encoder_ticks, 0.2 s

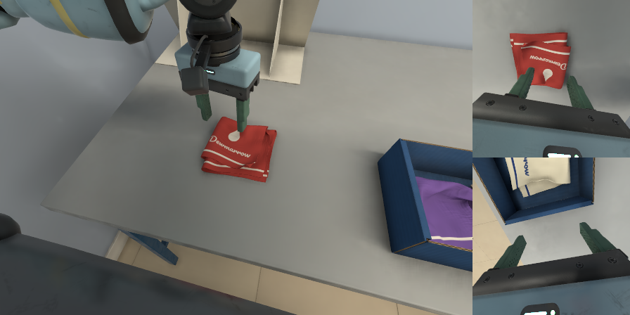R joints 137 83 -83 98 -86 107 -74, 450 -526 114, 1 0 -100, 100 1 1, 100. L joints 140 32 -94 105 104 -89 61, 496 108 85, -1 -4 -100, 20 98 -4, 61. Torso joints 256. Base. Head 14 55. Camera 229 17 365, 56 14 -82, 24 -97 0
3607,2991,1102,3168,1068,3261,1202,100,3644,2407,982,3239,3230,1039,2745,61,256,0,0,2048,2208,2675

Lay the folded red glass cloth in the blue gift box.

3607,2991,1102,3168,1068,3261,1202,100,3632,2420,975,3249,3216,1051,2762,61,256,0,0,2048,2208,2675
